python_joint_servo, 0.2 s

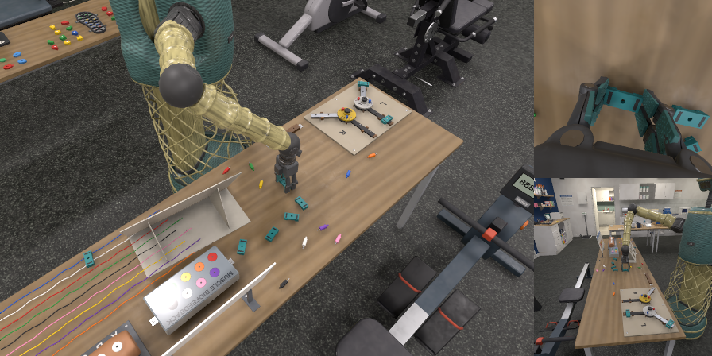R joints 127 57 13 115 -88 -43 -5, 582 -452 19, 0 0 -100, 76 -65 0, 55. Torso joints 687. Base. Camera 770 -1349 1232, -17 59 -79, 96 29 0
arm.servo_j([2.222, 0.995, 0.234, 2.014, -1.544, -0.745, -0.095])
arm.gripper.move(0.055)
torso.move(0.687)
base.move(0.000, 0.000, 0.000)

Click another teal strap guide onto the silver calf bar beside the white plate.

arm.servo_j([2.248, 0.999, 0.227, 2.022, -1.532, -0.758, -0.103])
arm.gripper.move(0.046)
